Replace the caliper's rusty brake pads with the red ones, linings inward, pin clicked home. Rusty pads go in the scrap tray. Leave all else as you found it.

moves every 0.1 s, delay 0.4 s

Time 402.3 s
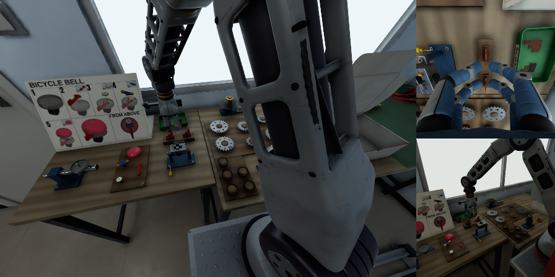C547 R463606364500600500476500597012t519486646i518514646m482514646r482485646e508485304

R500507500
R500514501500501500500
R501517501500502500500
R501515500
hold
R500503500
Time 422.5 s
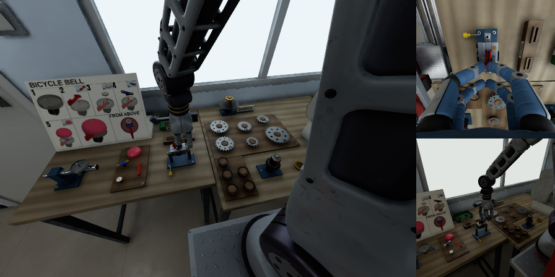C547 R480600334498600500479499598001t519493646i518509646m482507646r482492646e524472281

Rr500499500
R500496500m500501500r500499500
R500488499500501500500
R497484496500507500500t500497500i500503500m500504500r500496500
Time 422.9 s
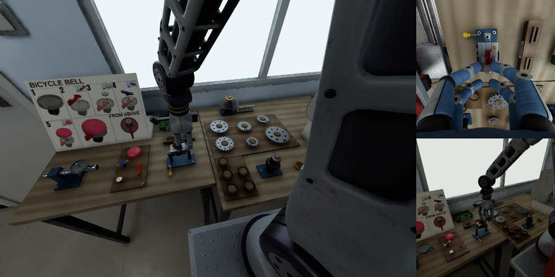C547 R480600334498600500479499598014t519485646i518515646m482513647r482486646e524472281

R493488488500518499500t500496500i500504500m500504500r500496500
R488494481500528499500
R485498476500536499500m500502500
R484499475499540499500
R483499474499542499500
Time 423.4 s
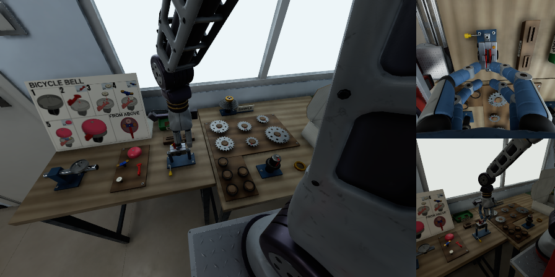C547 R480596334498600500481499598013t519485646i518515646m482514647r482486646e526471279

R483500474499542499500
R483500474499542499500
R486507478499541500500
R489521486499541500500
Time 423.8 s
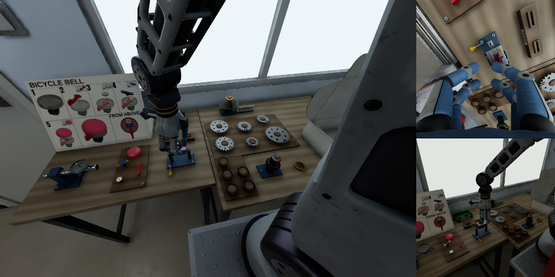C547 R474594324500600501531499595021t519481646i518519646m482518647r482482646e526470274

R493536494498536500500
R497547499499527500500
R499547501500517500500
R500538501500508500500
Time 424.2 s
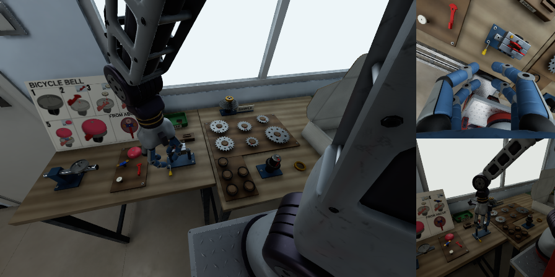C547 R467595314501600500579499561021t519481646i518519646m482518647r482482646e524470272

R500524500
R500511500
hold
hold
